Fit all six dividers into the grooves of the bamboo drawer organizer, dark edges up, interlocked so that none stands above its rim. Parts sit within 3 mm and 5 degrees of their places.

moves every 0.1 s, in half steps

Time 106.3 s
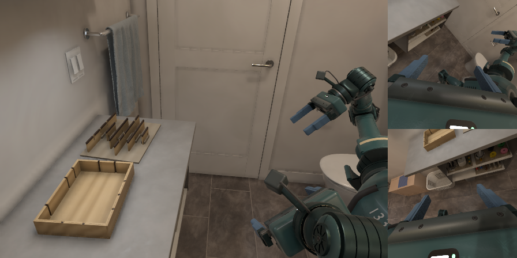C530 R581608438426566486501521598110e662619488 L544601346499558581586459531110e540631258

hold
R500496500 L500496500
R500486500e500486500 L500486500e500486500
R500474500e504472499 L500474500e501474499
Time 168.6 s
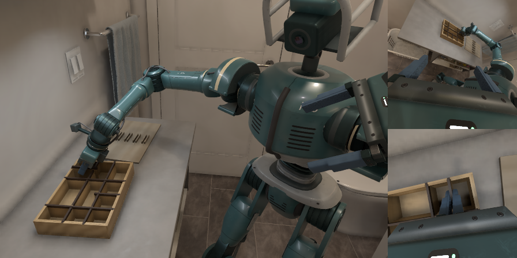C530 R408659435449586503504499600004e465595502 L548563349428558537513459590110e623592304

R500528500
R500520500
R501514501501500501500
hold
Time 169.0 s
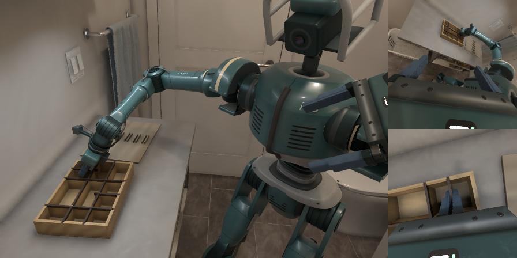C530 R408660435447585503504499600004e465596502 L548563349428558537513459590110e623592304

hold
R501510501501500499520
R501502501
R500480500
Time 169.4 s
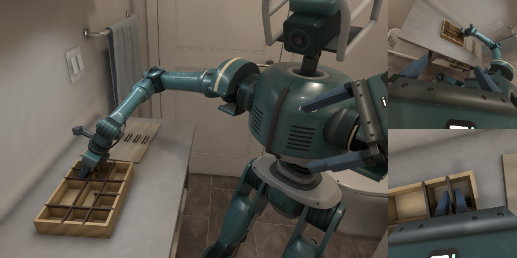C530 R408661435448585503504499600016e465596502 L547563349428558537513459590110e623592304

R501452499
R503430500
R507416502
R523412501
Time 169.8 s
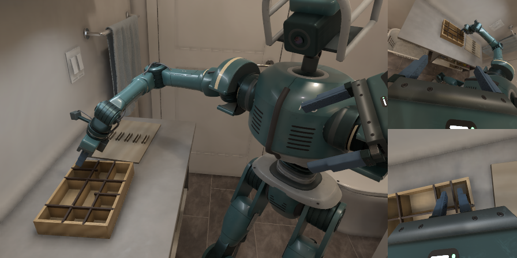C530 R409645435447585503504499600024e465593504 L547563349428558537513459590110e623592304

R540416498
R552426497
R558442497
R547462500
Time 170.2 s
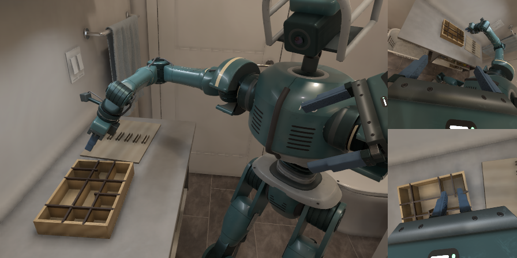C530 R419631435447585503504499600024e467589507 L548563349428558537513459590110e623592304

R531478501
R516492499
hold
R499500499500498500500
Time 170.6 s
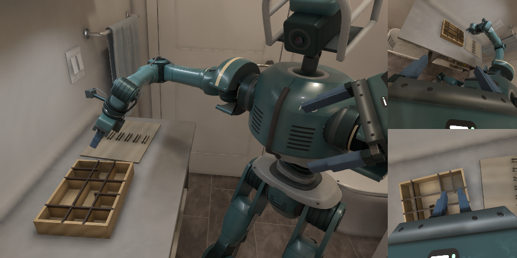C530 R423628435447585503504499600024e467589507 L548563349428558537513459590110e623592304

hold
R500500500
hold
hold
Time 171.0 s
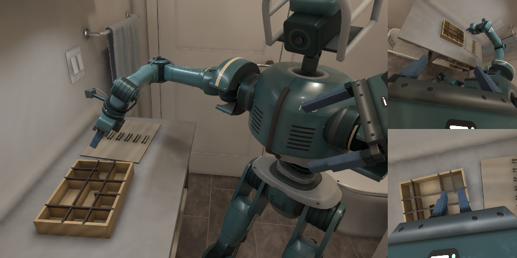C530 R423628435447585503503499600024e467589507 L548563349428558537513459590110e623592304

hold
hold
hold
hold
